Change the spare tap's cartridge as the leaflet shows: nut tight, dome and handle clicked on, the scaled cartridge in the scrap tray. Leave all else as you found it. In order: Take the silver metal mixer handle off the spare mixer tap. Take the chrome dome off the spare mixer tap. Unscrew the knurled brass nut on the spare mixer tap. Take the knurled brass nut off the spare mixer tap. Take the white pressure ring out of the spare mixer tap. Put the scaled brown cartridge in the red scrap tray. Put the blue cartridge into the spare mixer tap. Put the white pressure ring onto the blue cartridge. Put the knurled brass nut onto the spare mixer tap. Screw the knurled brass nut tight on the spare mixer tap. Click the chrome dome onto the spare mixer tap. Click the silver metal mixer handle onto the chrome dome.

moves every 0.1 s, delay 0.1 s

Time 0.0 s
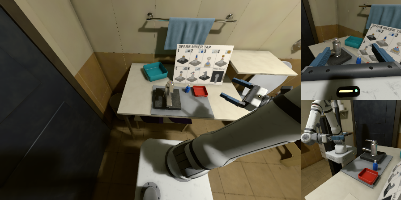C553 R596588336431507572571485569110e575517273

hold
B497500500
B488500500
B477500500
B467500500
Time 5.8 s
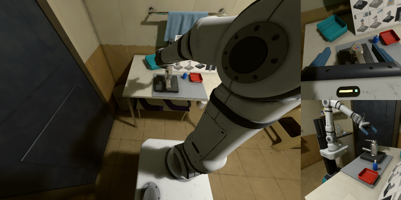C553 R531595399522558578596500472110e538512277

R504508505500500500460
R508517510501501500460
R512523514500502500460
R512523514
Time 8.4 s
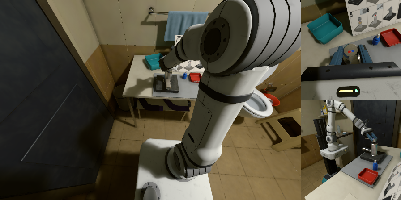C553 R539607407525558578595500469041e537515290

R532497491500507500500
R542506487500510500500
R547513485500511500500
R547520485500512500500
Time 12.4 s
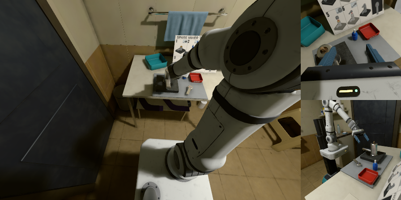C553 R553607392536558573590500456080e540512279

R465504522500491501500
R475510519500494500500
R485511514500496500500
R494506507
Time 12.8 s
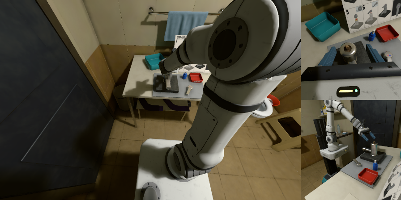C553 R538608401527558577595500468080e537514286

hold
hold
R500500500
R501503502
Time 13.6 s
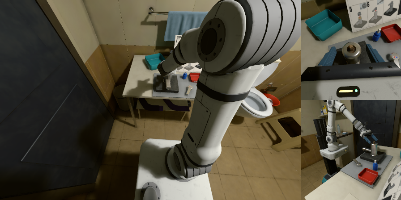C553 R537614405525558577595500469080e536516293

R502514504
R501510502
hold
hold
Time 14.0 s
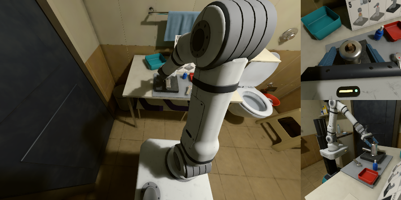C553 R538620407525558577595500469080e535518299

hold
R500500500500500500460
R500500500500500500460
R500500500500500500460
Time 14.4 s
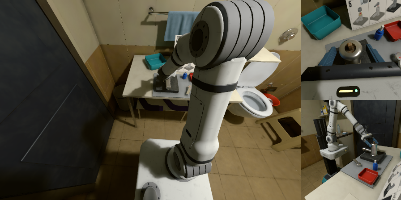C553 R538620407525558577595500469080e535518299

R500499499500500500460
R500500500500500500460
R500500500500500500460
R500500500500500500490
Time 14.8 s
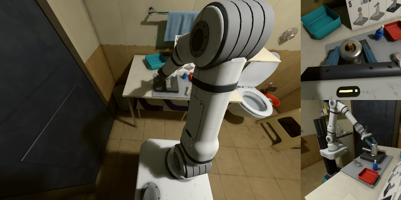C553 R538620407525558578595500469057e535518299

R500500500500500500490
R500500500500500500490
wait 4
R500492500
R500483500
R500475499
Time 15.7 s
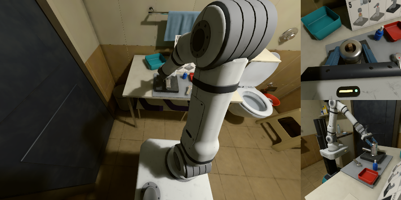C553 R538618407525558577595500469057e536518298

R500474500
R501472500
R504473499500501500500
R513480497500503500500
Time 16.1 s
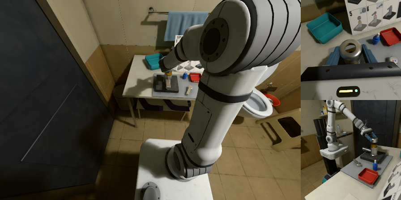C553 R538607407525558577595500469057e537515291

R523490496500505500500
R536502494500508500500
R546511492500511500500
R550520491500512500500
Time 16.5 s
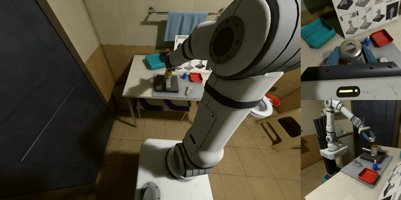C553 R550604405532558575592500460057e539514287

R550525491500512499500
R549528491500512499500
R548529491500511500500
R547531490500511500500
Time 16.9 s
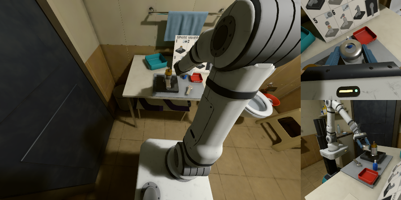C553 R572615401545558568584500445057e543516293

R546532491500511500500
R544533491500511500500
R543534491500511500500
R541535492500510499500
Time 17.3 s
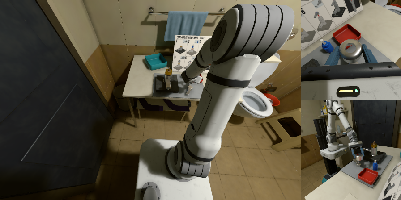C553 R591629397554558560574501433057e549520304

R536535493500508499500
R527532495500506500500
R517527496500505500500
R508520498
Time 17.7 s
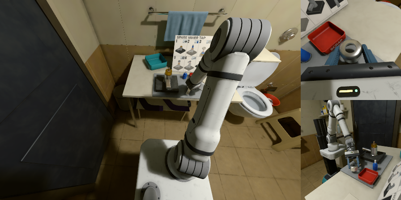C553 R605644394561558554566500425057e557528316

R502513499
R500506499
hold
hold
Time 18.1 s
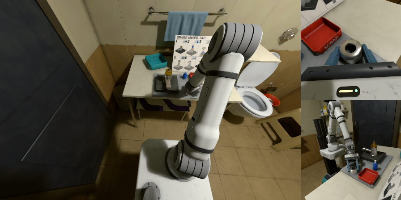C553 R606648394562558553565500424057e559532321

R500500500500500500500
hold
hold
hold
R500500500500500500511
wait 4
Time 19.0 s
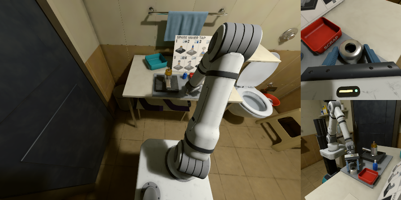C553 R606648394562558553565500424068e559532321

hold
R499495499
R495485496
R492476492499502502500
R491473490496508505500
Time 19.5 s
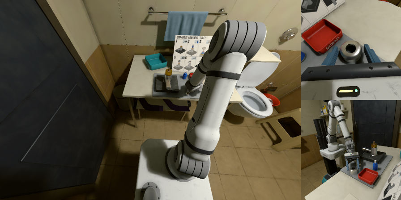C553 R605644393562558553564500424068e558530319

R489473491495513507500
R486473492494515509500
R484473493494515509500
R481474494495514510500
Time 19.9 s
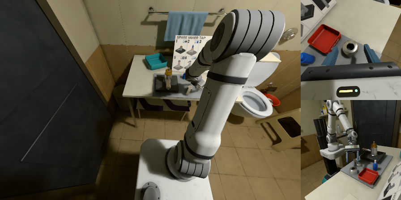C553 R600632389564568536549500413068e552523309

R478475496495514511500
R475475498495514512500
R473476500496514512500
R470478502496514512500
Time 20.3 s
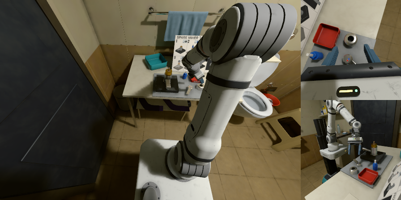C553 R590621388558580519530501405068e548519303

R468480504497514512500
R466482507498513513500
R465483508498513513500
R463485510498513513500
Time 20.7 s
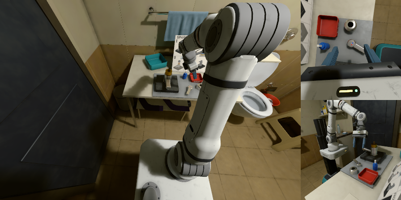C553 R576613390545589506511501401068e545519303

R462488512499513513500
R462491513500513513500
R462492514501513513500
R462495515501513513500
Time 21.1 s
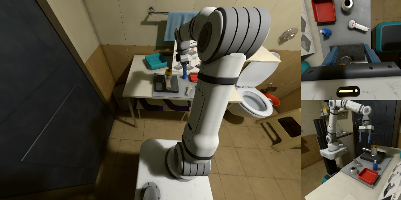C553 R560608395527596498492500400068e543521307

R462498516502513513500
R463502517503513513500
R466505516503513512500
R473510513503512510500
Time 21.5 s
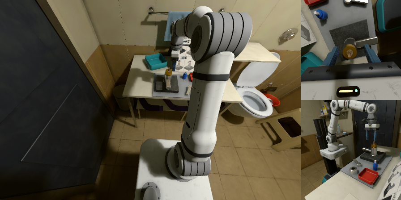C553 R544607402508600498473500404068e541524313

R483511509502509507500
R493507503
R498502501501501501500
hold
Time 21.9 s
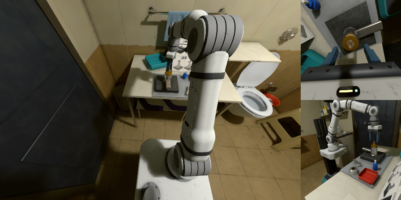C553 R537611405500600500463500407068e541526316

hold
R501509500
R502518500
R502521501
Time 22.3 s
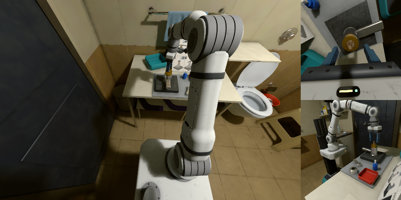C553 R537613406500600500463500407068e541526316

R501519501
R501516500
R501512500
hold
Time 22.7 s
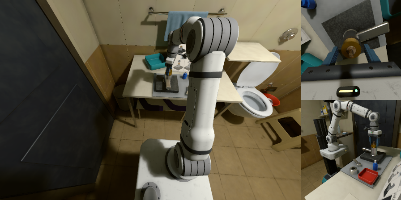C553 R538621406500600500463500407068e541528319

hold
R500500499500500500460
R500500499500500500460
R500500500500500500460
R500499500500500500460
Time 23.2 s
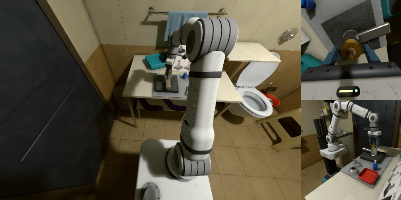C553 R538622406500600500463500407066e541528319

R500500500500500500460
R500499501500500500460
R500500501500500500490
R500500501500500500490
R500500501500500500490
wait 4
R500500501500486500500
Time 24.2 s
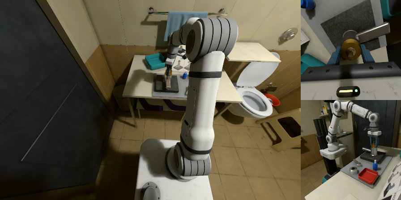C553 R538622406500600500463500407049e541528319

R500500501500471500500
R500499501500459500500
R500499501500452500500
R500499501501449500500
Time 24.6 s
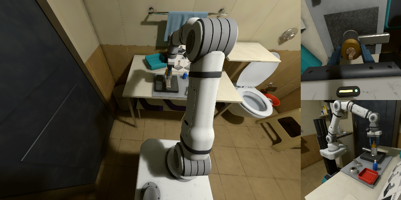C553 R538622406500600500498500400049e541528319

R500499501501448500500
R500499501501448500500
R500499501501449500500
R500499501501449500500
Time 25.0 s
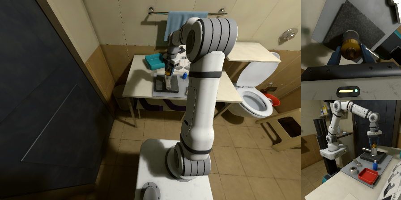C553 R538622405500600499568500426049e541528319

R500499501501452500500
R500499501501469500500
hold
hold
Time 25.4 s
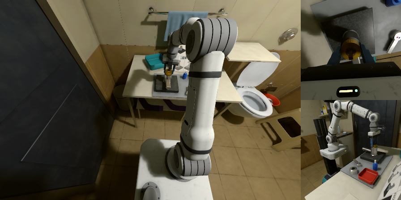C553 R538622405500600499598500481049e541528319

hold
R500499501501500500510
R500499501501500500509
hold
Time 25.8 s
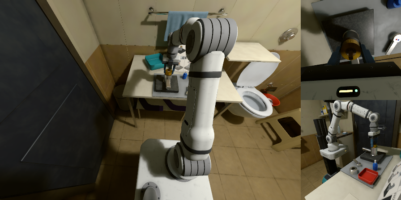C553 R538622406500600500598500483054e541528319

hold
R500500500500513500500
R500500500500535501500
R500500500500551501500
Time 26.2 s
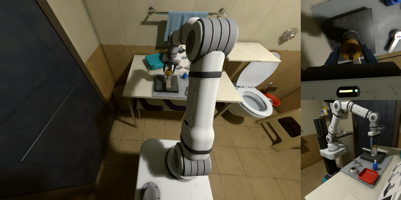C553 R538622406500600500595500469058e541528319

R500500500500556500500
R500500500499556500500
R500500499499556500500
R500499499500556500500
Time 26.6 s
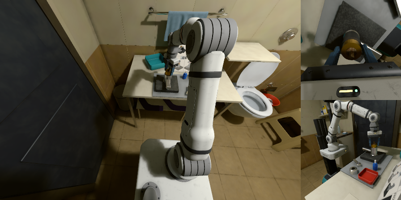C553 R538622406500600500542500409058e541528319

R500499500500556500500
R500500500500556500500
R500500500499556500500
R500500500500556501500
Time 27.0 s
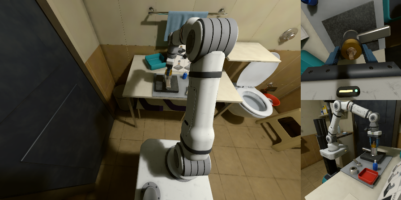C553 R538622406500600500461500408058e541528319

R500500500500556501500
R501500499499556500500
R500499500499556500500
R500500500500556500500
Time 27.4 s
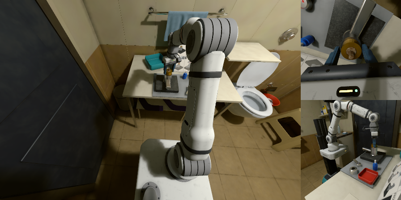C553 R538622406500600500405500467058e541528319

R500500500500557500500
R500500500500557500500
R500499500500556501500
R500499499500556501500
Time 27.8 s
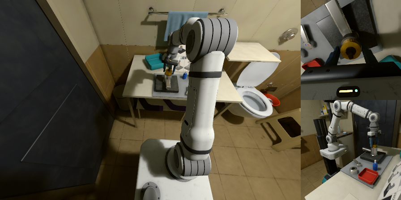C553 R538622406500600500413500549058e541528319

R500500499500556500500
R500500500499556500500
R500500500500556501500
R500500500500556500500
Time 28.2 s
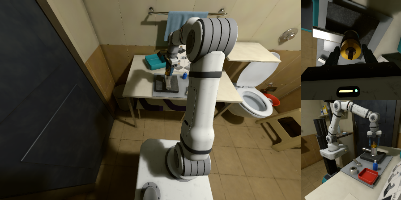C553 R538622406500600500478500597058e541528319

R500499499500556500500
R500500500500556500500
R501500500500556501500
R500500500500556501500
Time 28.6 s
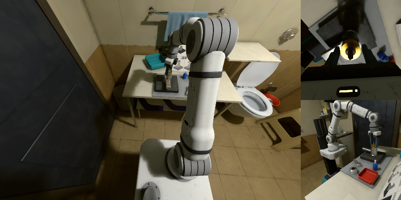C553 R538622406500600500557500582058e541528319

R500499500499556500500
R500499500499544500500
R500500500500522500500
hold
